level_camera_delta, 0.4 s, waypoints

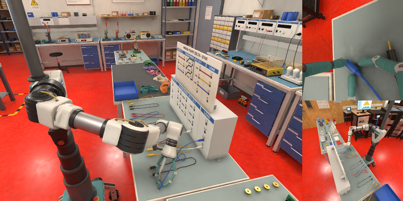R 40 804 573, -28 79 -54, 37 61 70, 26, tips 0 -20 199, 17 7 199, -17 8 199. Base. Camera 1619, -1 48 88, 100 1 0

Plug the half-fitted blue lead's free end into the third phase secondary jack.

R500502499500501501486t500500500i475492490m525491490 B500500500
